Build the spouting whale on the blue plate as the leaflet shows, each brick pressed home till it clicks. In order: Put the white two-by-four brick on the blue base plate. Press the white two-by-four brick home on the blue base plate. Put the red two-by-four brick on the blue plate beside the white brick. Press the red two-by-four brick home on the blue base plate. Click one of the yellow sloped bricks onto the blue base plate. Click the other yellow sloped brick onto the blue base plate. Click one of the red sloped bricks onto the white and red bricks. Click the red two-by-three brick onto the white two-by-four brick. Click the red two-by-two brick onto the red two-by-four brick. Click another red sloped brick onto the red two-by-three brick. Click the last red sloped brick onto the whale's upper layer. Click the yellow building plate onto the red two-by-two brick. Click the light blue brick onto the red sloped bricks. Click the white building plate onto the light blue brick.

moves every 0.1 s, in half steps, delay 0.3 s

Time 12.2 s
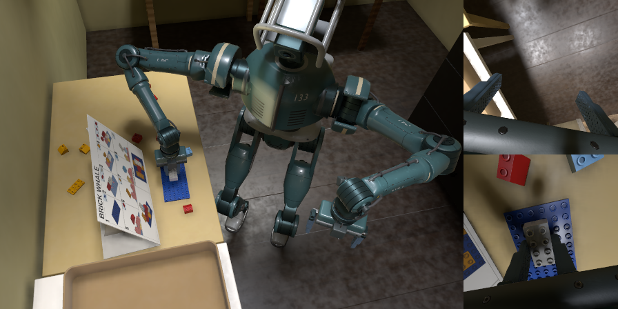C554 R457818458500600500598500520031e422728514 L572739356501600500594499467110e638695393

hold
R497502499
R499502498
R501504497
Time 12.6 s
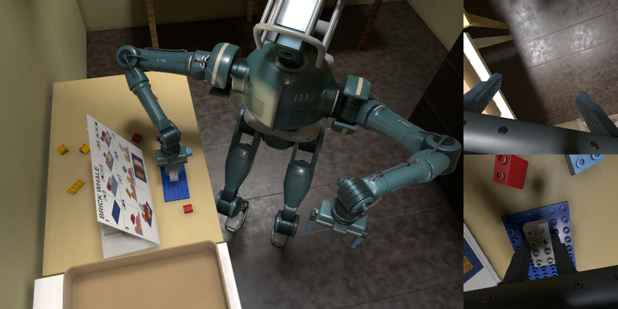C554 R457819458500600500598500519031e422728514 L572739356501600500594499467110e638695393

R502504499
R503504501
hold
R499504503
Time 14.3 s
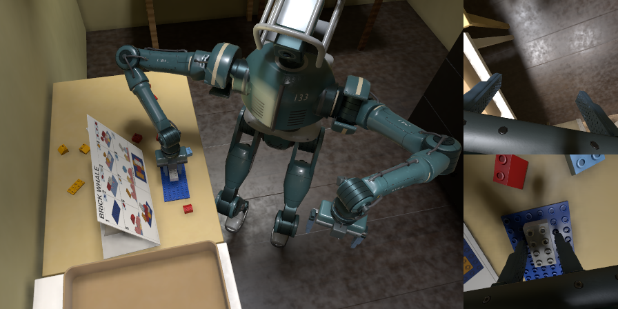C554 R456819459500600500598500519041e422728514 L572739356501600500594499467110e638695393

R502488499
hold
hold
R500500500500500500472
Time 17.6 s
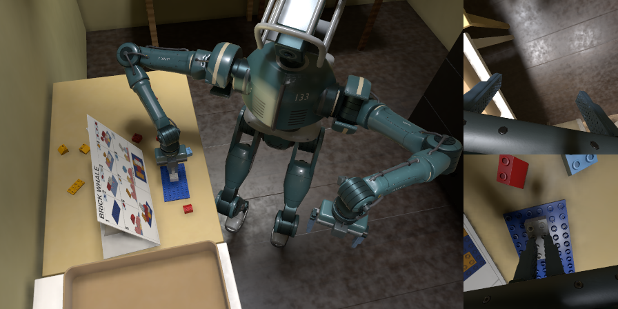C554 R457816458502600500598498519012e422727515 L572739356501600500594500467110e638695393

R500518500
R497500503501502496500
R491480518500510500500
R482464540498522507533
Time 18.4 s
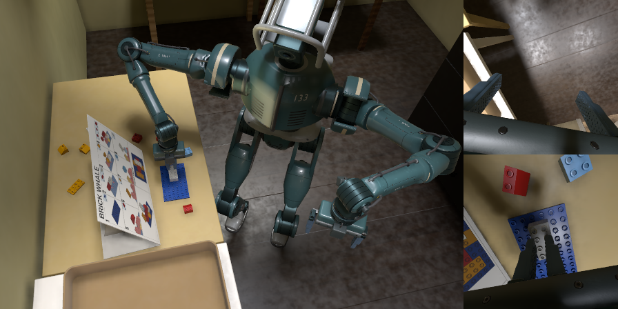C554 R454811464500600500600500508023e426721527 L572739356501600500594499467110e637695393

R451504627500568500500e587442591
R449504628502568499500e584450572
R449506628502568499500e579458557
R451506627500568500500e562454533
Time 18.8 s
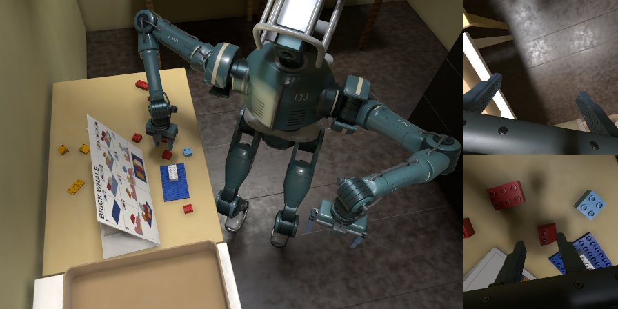C554 R443812493500600499589500455046e443708550 L572739356501600500594499467110e638694393

R455504626500568500500e533442503
R452504625500568500500e520452495
R448504624500566500500e527482510
R448504626500566500500e534510524
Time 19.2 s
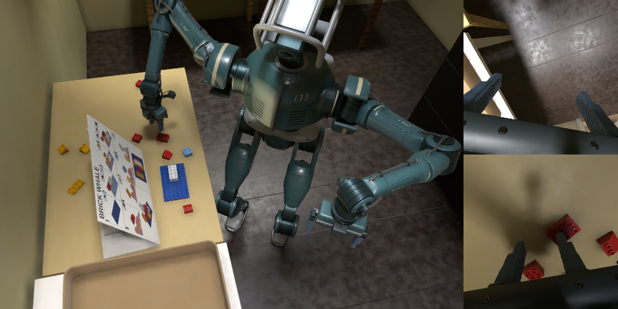C554 R432812520500600499556499417046e456698558 L572739356501600500594499467110e638694393

R452504625500568500500e533524529
R452504623502568499500e526534527
R452504623502568499500
R452504618500564500500
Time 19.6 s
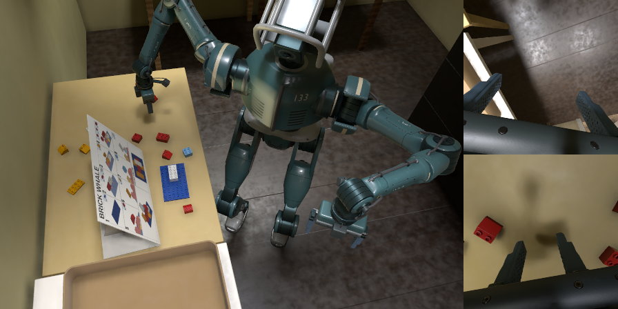C554 R423813543500600499517499401046e463698562 L572739356501600500594499467110e638695393

R462502598500554500500
R472502571501540502500
R483500538503522501500
hold
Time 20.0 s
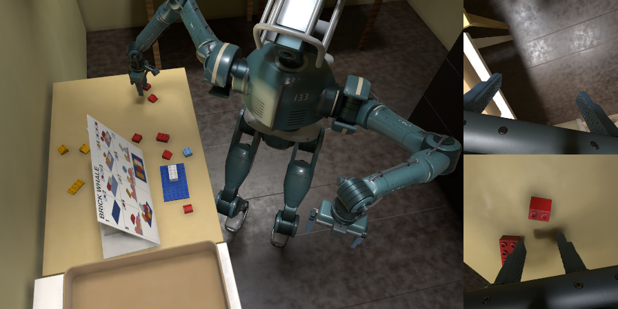C554 R413814568500600499469499405046e465707566 L572739356501600500594499467110e638695393

R498500501
hold
R501504502
R509514514500502500500
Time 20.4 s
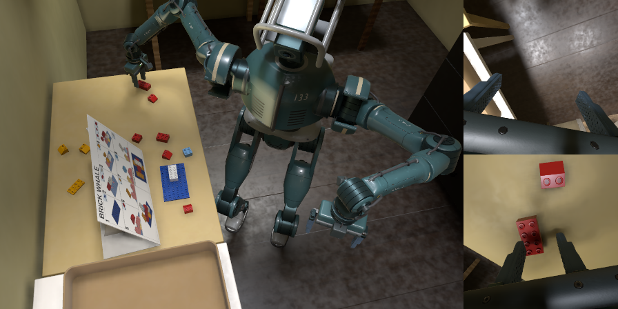C554 R410814575500600500456500410046e464709566 L572739356501600500594499467110e638695393

R515526524500504500500
R510536522500504500500
R503538508500502500460
R500526500500500500460
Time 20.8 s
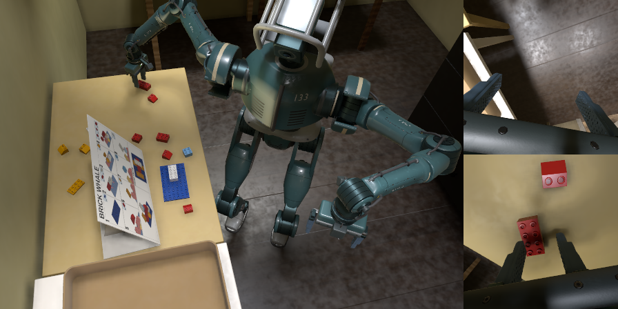C554 R412817578500600500455500411046e465711566 L572739356501600500594499467110e638695393

R500508500500500500460
R500500500500500500466
hold
R500500500
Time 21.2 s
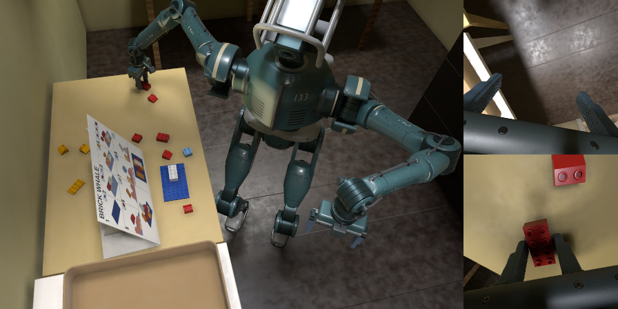C554 R412822579500600500454500411031e464715566 L572739356501600500594499467110e638695393

R500496500
R502474493500502500500
R503454478500504500500
R507458440500510500500
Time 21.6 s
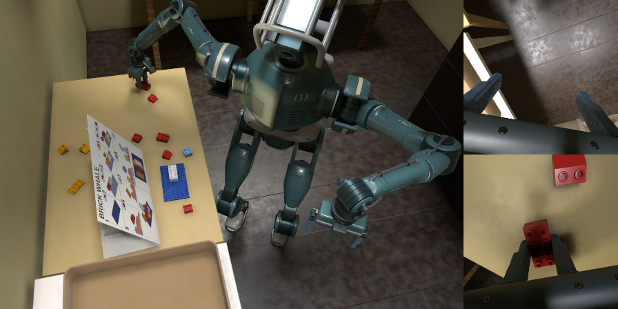C554 R412822579500600500454500411031e464715566 L572739356501600500594499467110e638695393

R510474401500516500500
R513488379500520500500
R516494376500522500500
R518498375498522501500e451456451
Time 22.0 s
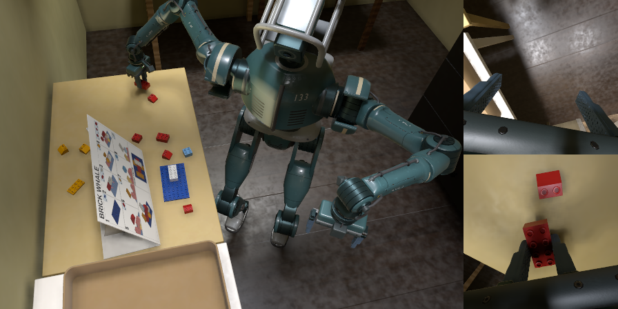C554 R414813564500600500447500415031e463703564 L572739356501600500594499467110e638695393

R521498376498522501500e449462446
R526496379498524501500e446464436
R535496380500524500500e446468430
R544496383500524500500
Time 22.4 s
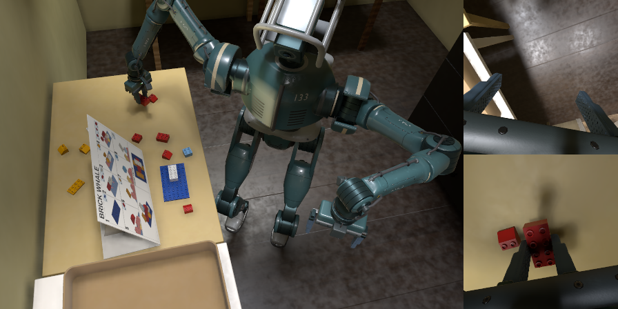C554 R417813541500600500436500424031e452693553 L572739356501600500594499467110e638694393

R549498386498524501500
R552498387498524501500
R549496386498524501500
R549494386498524501500
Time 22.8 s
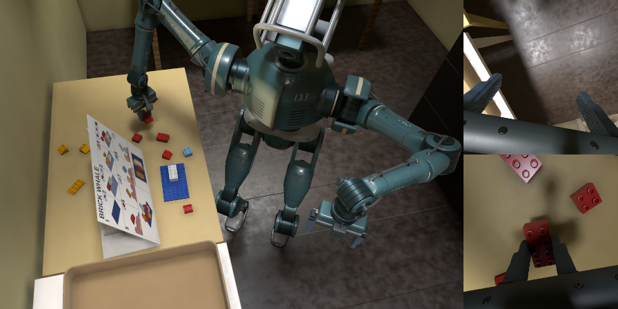C554 R425812516500600501424500435031e442687538 L572739356501600500594499467110e638694393

R549494386498524501500
R552496387498524501500
R552496387500524500500
R552496387500524500500
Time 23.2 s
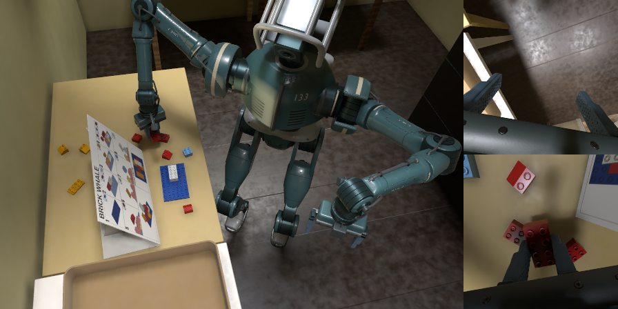C554 R436811492500600500415500448031e436695536 L572739356501600500594499467110e638694393

R551494385498524501500
R554494386498524501500
R554496386500524500500
R551504391500522500500
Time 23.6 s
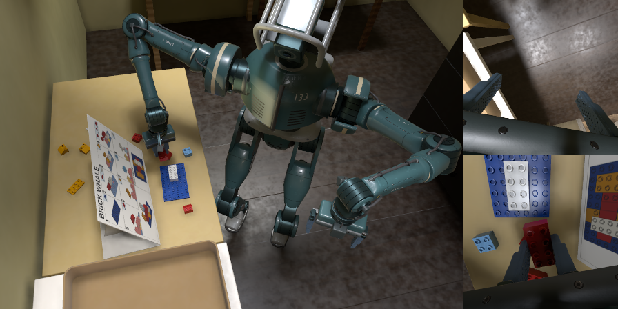C554 R447810468500600500407500463031e426713527 L572739356501600500594499467110e638694393

R547512399500520500500
R532530434498514501500e500564428
R517544469
R506534492
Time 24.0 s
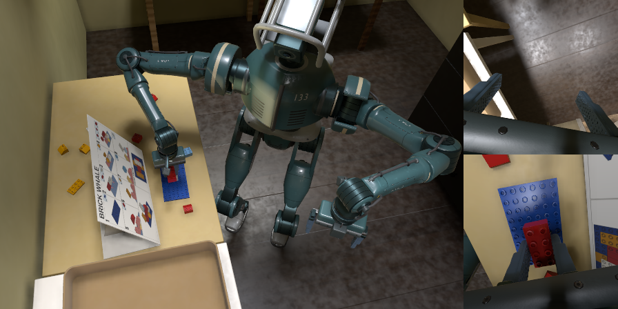C554 R458811446500600500402500478031e422736508 L572739356501600500594499467110e638694393

hold
hold
hold
hold
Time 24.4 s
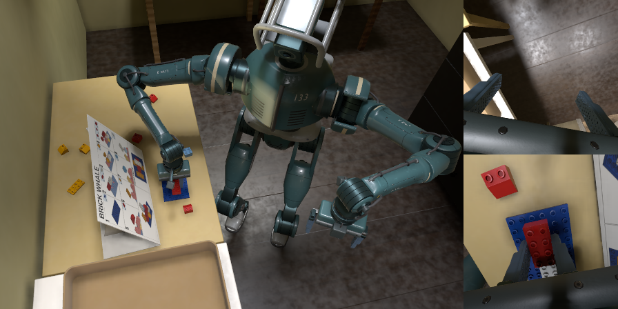C554 R460817441500600500402500481031e422741502 L572739356501600500594499467110e638695393

R496508506501500497500
R493514509502498495500
R494516508
R497512503
hold
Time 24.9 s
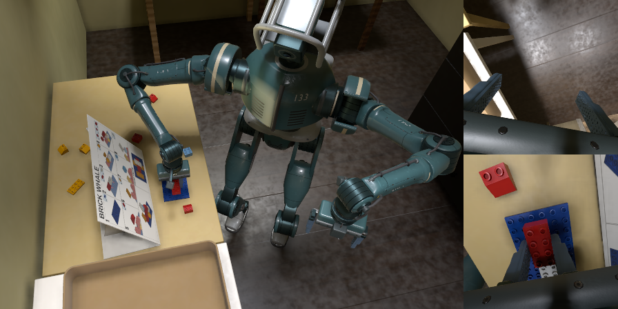C554 R459819443502600501402502480031e422740503 L572739356501600500594499467110e638695393

hold
R500502500
R503502501
R502504499
R500504500
hold
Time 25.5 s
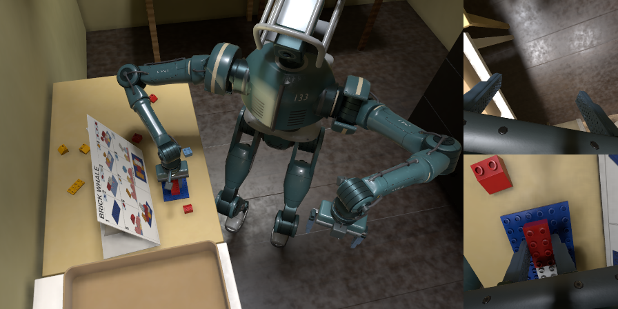C554 R459820443502600501402502480031e422741504 L572739356501600500594499467110e638695393

hold
hold
R500502500
R500500500
R500500500500500500510
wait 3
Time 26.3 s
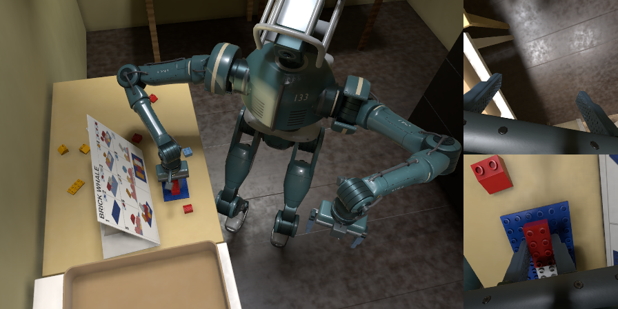C554 R459820443502600501402502480031e422741504 L572739356501600500594499467110e638695393

R499496498
R500480500
R500466500
R500470500
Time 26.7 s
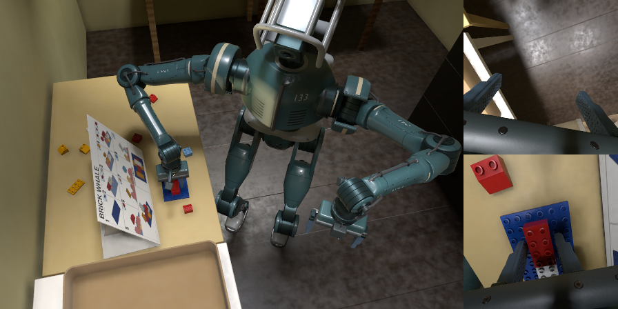C554 R459819443502600501402502480041e422741504 L572739356501600500594499467110e638695393

R500486500
hold
hold
R500500500500500500472
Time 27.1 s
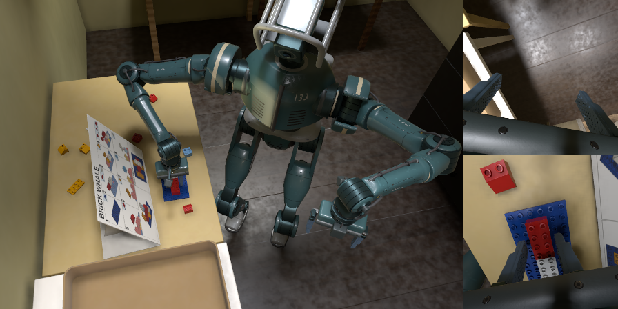C554 R459814443502600500402502480041e422738505 L572739356501600500594499467110e638695393

hold
hold
hold
hold
hold
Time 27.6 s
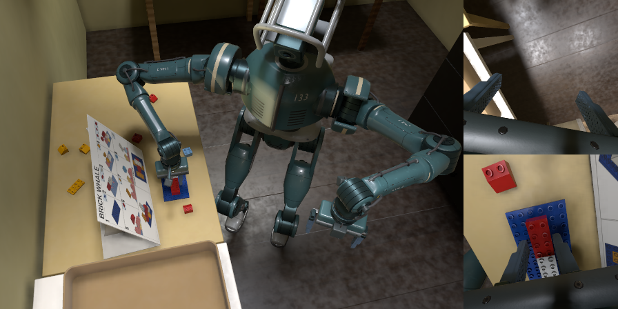C554 R459814443502600501402502480027e422738505 L572739356501600500594499467110e638695393

R500504500
R500510500
R501516502
R501520502
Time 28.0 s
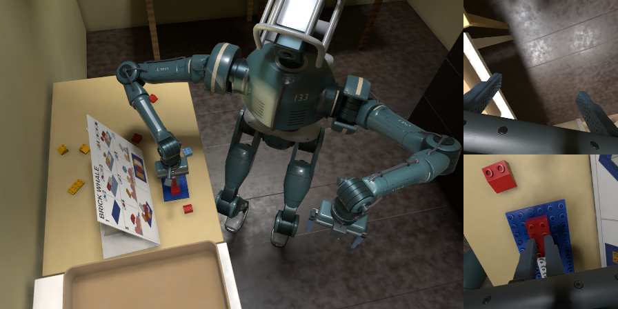C554 R459814443502600501402502480013e422739505 L572739356501600500594499467110e638695393

R500524500
R500530500
R500528500
hold
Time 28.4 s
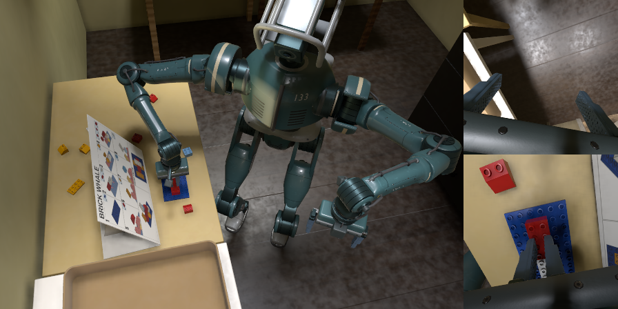C554 R459816443501600500402501480013e422739504 L572739356501600500594499467110e638695393

hold
R501514502
R499498503499502498500
R495476510500508500500
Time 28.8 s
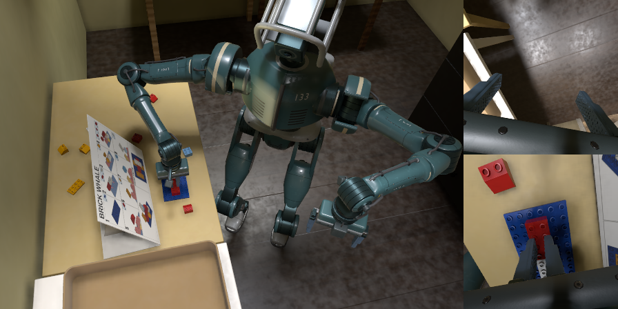C554 R459816443501600500402501480013e422740504 L572739356501600500594499467110e638695393

R488452525501520504533
R475456557501542504500
R464476586503564501500
R460490603506576498500
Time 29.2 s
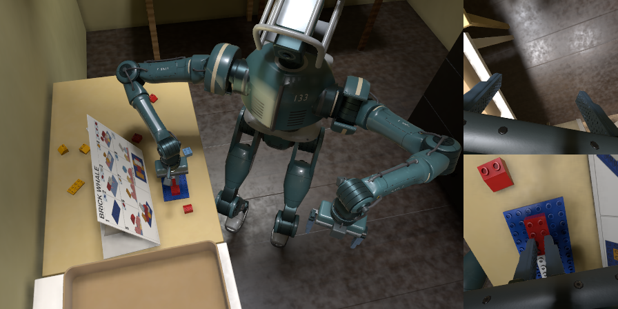C554 R458811445500600501401501487017e422736507 L572739356501600500594499467110e638695393

R460492605506578498500
R460492605506578498500
R460492605505578496500e546410571
R460492603504578494500
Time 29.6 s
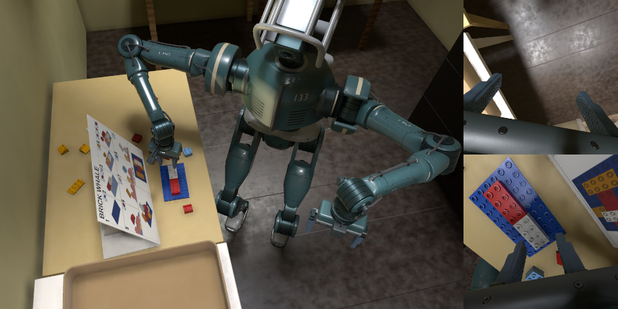C554 R450808465502600504407500537046e425717524 L572739356501600500594499467110e637695393

R460492603502578495500
R462494604505578496500
R461492602504578494500
R460492599502578493500e553458537
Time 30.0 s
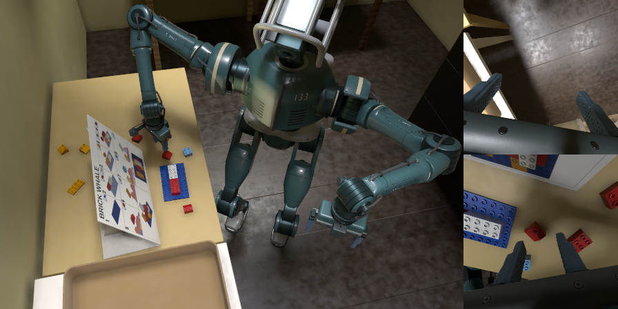C554 R441806490508600504449501586046e436699538 L572739356501600500594499467110e638694393

R456492594501578496500e551474537
R448496571501578496500e534494531
R437498543500578494500e513510519
R420500509500578494500e489524504
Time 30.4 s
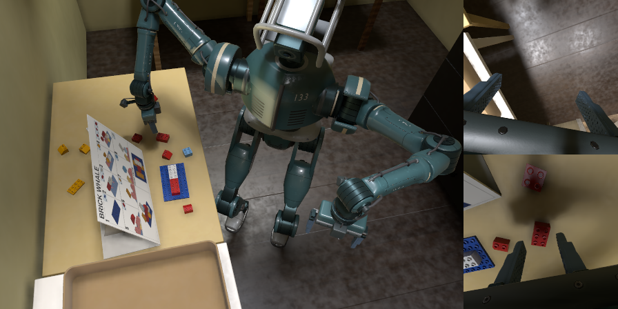C554 R432804510513599499505500600046e447689546 L572739356501600500594499467110e638695393

R407502483498578494500
R400504467496576495500
R398506461496578495500
R394506458497578497500
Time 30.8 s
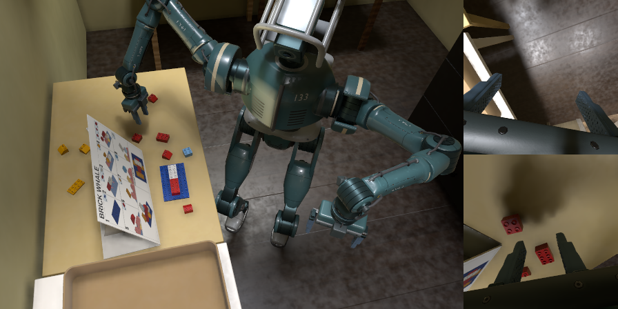C554 R414804511514598490558500581046e446693548 L572739356501600500594499467110e638695393

R394504458495578498500
R393504459496578499500e464540468
R393504461496578499500
R391506461494578500500
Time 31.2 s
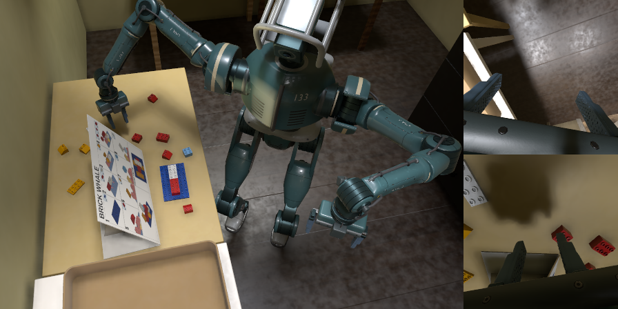C554 R392805502508598480593500537046e437701541 L572739356501600500594499467110e638695393

R391506461494580502500
R392504463495580504500
R390504464497578503500
R391506466497578503500
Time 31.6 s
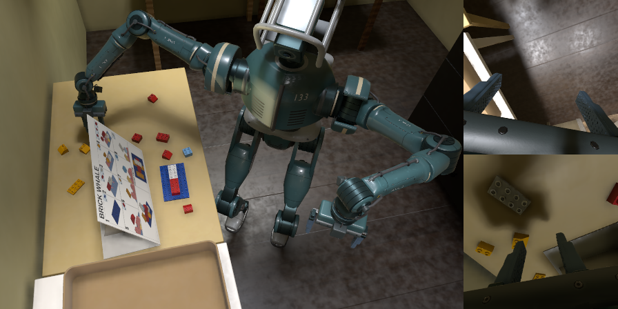C554 R372806495497597475599499487046e430710533 L572739356501600500594499467110e638694393

R398512470497574503500
R427526479498554505500
R456538488499532504500
R479528495501514502500
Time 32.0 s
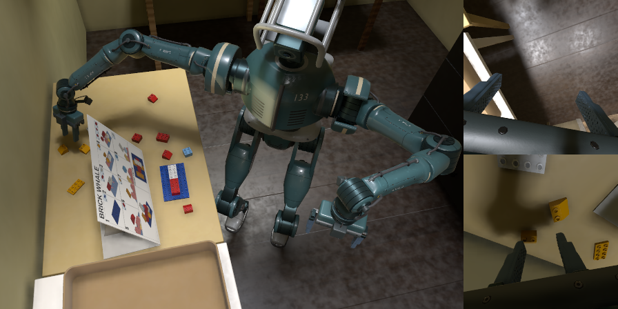C554 R349807488483596478577499436046e423723520 L572739356501600500594499467110e638694393

R493512498501504502500
hold
hold
hold
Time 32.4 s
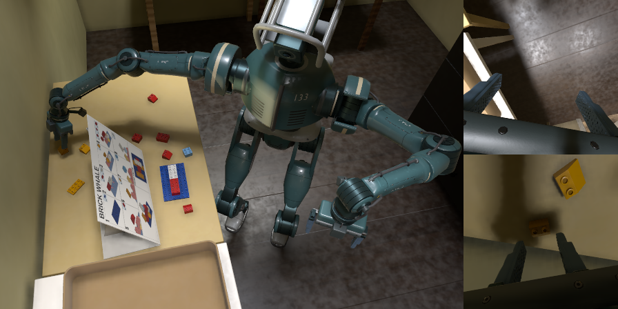C554 R343813486478596480567500425046e422731513 L572739356501600500594499467110e638694393

hold
R497516497500502500500
R495532493502504499500
R497540492
R499536498500502500460
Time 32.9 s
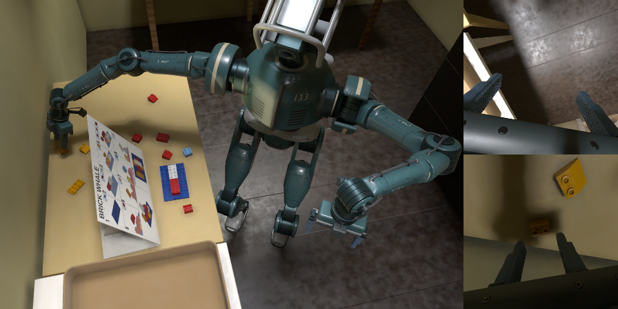C554 R343813486478595480567500425046e422732513 L572739356501600500594499467110e638694393

R500522500500500500460
R500508500500500500460
hold
R500496500
